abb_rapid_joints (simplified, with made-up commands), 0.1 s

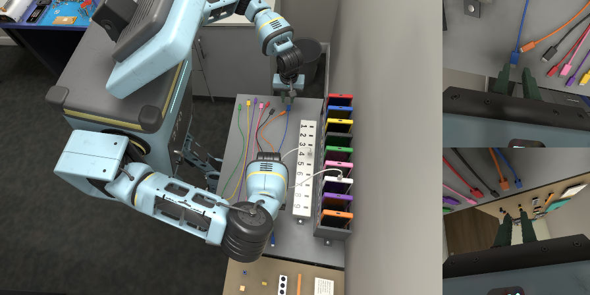R joints 100 17 -127 105 74 -106 5, 374 -241 79, 6 -78 -62, 100 2 7, 17. L joints 71 59 -82 112 67 -76 -35, 388 287 43, 0 -3 -100, -100 -1 0, 23. Torso joints 491. Base. Camera 425 -454 1025, -23 44 -87, 97 20 -16
T_ROB_R: MoveAbsJ [99.9,16.9,-127.0,104.5,74.3,-106.0,4.7], v10, fine, tool0;
T_ROB_R: g_MoveTo 17.4;
T_ROB_L: MoveAbsJ [70.6,58.8,-82.1,112.3,67.1,-75.8,-34.6], v10, fine, tool0;
T_ROB_L: g_MoveTo 23.3;
Set_torso [491.4];
Set_base [0.0,0.0,0.0];

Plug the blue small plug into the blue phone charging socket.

T_ROB_R: MoveAbsJ [98.3,15.3,-131.0,100.1,72.0,-104.5,-1.2], v200, fine, tool0;
T_ROB_L: MoveAbsJ [70.5,57.8,-82.7,111.6,65.8,-76.7,-33.9], v40, fine, tool0;
Set_base [-0.1,-0.1,0.0];
